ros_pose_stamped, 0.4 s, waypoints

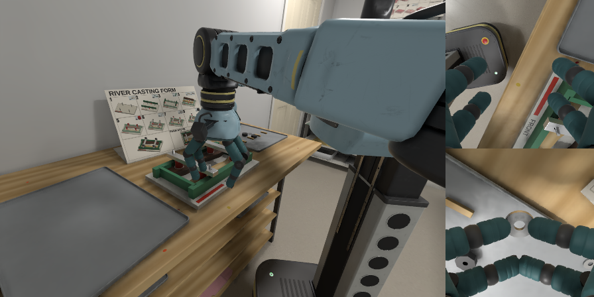R 415 -390 83, -1 0 -100, 100 -4 -1, 11, tips 19 -14 108, 19 14 108, -19 5 108, -19 -6 108. L 394 237 172, 0 0 -100, 98 -22 0, 56, tips 19 36 131, 19 -36 131, -19 -36 131, -19 36 131. Base. Camera 351 587 376, 8 -92 -39, -99 -10 4
right_pose: {position: {x: 0.4146, y: -0.3900, z: 0.0833}, orientation: {x: -0.722, y: -0.692, z: 0.003, w: 0.001}}
right_gripper: {position: 0.0115}
right_thumb: {thumb_x: 0.0186, thumb_y: -0.0140, thumb_z: 0.1080}
right_index: {index_x: 0.0186, index_y: 0.0137, index_z: 0.1082}
right_middle: {middle_x: -0.0186, middle_y: 0.0050, middle_z: 0.1079}
right_ring: {ring_x: -0.0186, ring_y: -0.0061, ring_z: 0.1078}
left_pose: {position: {x: 0.3935, y: 0.2368, z: 0.1715}, orientation: {x: -0.781, y: -0.624, z: 0.000, w: 0.001}}
left_gripper: {position: 0.0555}
left_thumb: {thumb_x: 0.0185, thumb_y: 0.0355, thumb_z: 0.1307}
left_index: {index_x: 0.0186, index_y: -0.0362, index_z: 0.1307}
left_middle: {middle_x: -0.0186, middle_y: -0.0360, middle_z: 0.1308}
left_ring: {ring_x: -0.0186, ring_y: 0.0356, ring_z: 0.1308}
base: {forward: 0.0000, left: 0.0000, turn_left: 0.000}

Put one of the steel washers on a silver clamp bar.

right_pose: {position: {x: 0.4845, y: -0.2423, z: 0.1075}, orientation: {x: -0.752, y: -0.660, z: 0.000, w: 0.003}}
right_gripper: {position: 0.0000}
right_thumb: {thumb_x: 0.0186, thumb_y: -0.0107, thumb_z: 0.1061}
right_index: {index_x: 0.0186, index_y: 0.0065, index_z: 0.1036}
right_middle: {middle_x: -0.0186, middle_y: -0.0019, middle_z: 0.1029}
right_ring: {ring_x: -0.0186, ring_y: 0.0008, ring_z: 0.1029}
left_pose: {position: {x: 0.3936, y: 0.2370, z: 0.1715}, orientation: {x: -0.781, y: -0.624, z: 0.001, w: 0.001}}
left_gripper: {position: 0.0562}
left_index: {index_x: 0.0186, index_y: -0.0365, index_z: 0.1307}
left_middle: {middle_x: -0.0186, middle_y: -0.0363, middle_z: 0.1309}
left_ring: {ring_x: -0.0186, ring_y: 0.0359, ring_z: 0.1308}
base: {forward: 0.0001, left: -0.0001, turn_left: 0.000}
